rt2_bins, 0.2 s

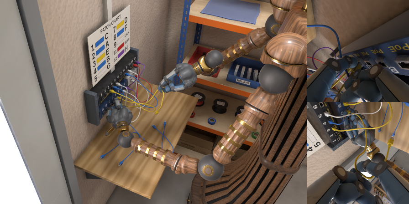R 543 192 400, 72 40 -56, -58 79 -18, 0, tips 0 21 146, 9 1 179, 0 -24 104, -11 1 179. L 799 189 213, 58 -81 -5, 81 58 -3, 0, tips 0 -21 146, 14 0 181, 0 24 105, -14 -1 181. Base. Camera 266 1226 1254, 22 -72 -66, -94 -34 5

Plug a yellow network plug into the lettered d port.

0 128 128 128 128 128 128 255 128 128 130 128 128 128 128 128 128 128 128 128 128 128 128 128 128 128 255 128 128 128 130 128 128 128 128 128 125 128 128 128 128 128
